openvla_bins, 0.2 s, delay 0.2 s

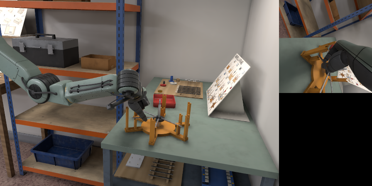R 18 98 972, 41 78 47, -19 -44 88, 0, tips 20 46 148, 22 66 150, 8 54 76, -13 51 68. Base. Camera 470, 3 -95 -32

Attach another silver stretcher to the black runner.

128 129 128 128 128 128 0 128 128 128 128 128 128 128 128 128 128 128 128 128 128 128
